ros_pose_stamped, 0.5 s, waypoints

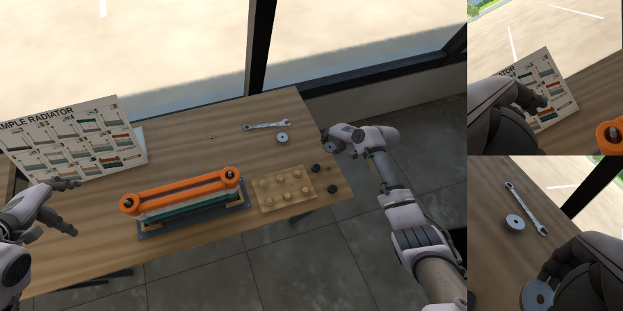R 513 -508 83, 0 -1 -100, 96 27 0, 39, tips 15 16 124, 23 70 125, 5 69 125, -12 41 58, -27 38 53. L 449 310 336, 0 -20 -98, -100 0 0, 96, tips 15 12 123, 26 -105 124, 5 -106 125, -16 -106 122, -40 -102 103. Base. Head -17 64. Camera 219 -18 873, 42 -13 -90, -30 -96 0
right_pose: {position: {x: 0.5128, y: -0.5081, z: 0.0834}, orientation: {x: 0.603, y: 0.798, z: -0.003, w: 0.001}}
right_gripper: {position: 0.0391}
right_thumb: {thumb_x: 0.0148, thumb_y: 0.0156, thumb_z: 0.1244}
right_index: {index_x: 0.0226, index_y: 0.0701, index_z: 0.1251}
right_middle: {middle_x: 0.0050, middle_y: 0.0694, middle_z: 0.1254}
right_ring: {ring_x: -0.0116, ring_y: 0.0411, ring_z: 0.0581}
right_little: {little_x: -0.0273, little_y: 0.0381, little_z: 0.0535}
left_pose: {position: {x: 0.4494, y: 0.3102, z: 0.3355}, orientation: {x: 0.704, y: -0.703, z: 0.071, w: 0.070}}
left_gripper: {position: 0.0960}
left_thumb: {thumb_x: 0.0150, thumb_y: 0.0120, thumb_z: 0.1231}
left_index: {index_x: 0.0259, index_y: -0.1054, index_z: 0.1244}
left_middle: {middle_x: 0.0050, middle_y: -0.1062, middle_z: 0.1253}
left_ring: {ring_x: -0.0161, ring_y: -0.1063, ring_z: 0.1217}
left_little: {little_x: -0.0397, little_y: -0.1020, little_z: 0.1032}
base: {forward: 0.0000, left: 0.0000, turn_left: 0.000}
head: {pan: -0.300, tilt: 1.120}

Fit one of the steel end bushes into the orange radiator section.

right_pose: {position: {x: 0.5407, y: -0.4270, z: 0.1737}, orientation: {x: 0.538, y: 0.843, z: -0.001, w: 0.002}}
right_gripper: {position: 0.0246}
right_thumb: {thumb_x: 0.0158, thumb_y: 0.0301, thumb_z: 0.1222}
right_index: {index_x: 0.0216, index_y: 0.0619, index_z: 0.1233}
right_middle: {middle_x: 0.0050, middle_y: 0.0622, middle_z: 0.1232}
right_ring: {ring_x: -0.0116, ring_y: 0.0421, ring_z: 0.0561}
right_little: {little_x: -0.0273, little_y: 0.0391, little_z: 0.0515}
left_pose: {position: {x: 0.4498, y: 0.3107, z: 0.3357}, orientation: {x: 0.704, y: -0.703, z: 0.071, w: 0.069}}
base: {forward: 0.0001, left: 0.0000, turn_left: 0.000}
head: {pan: -0.298, tilt: 1.120}
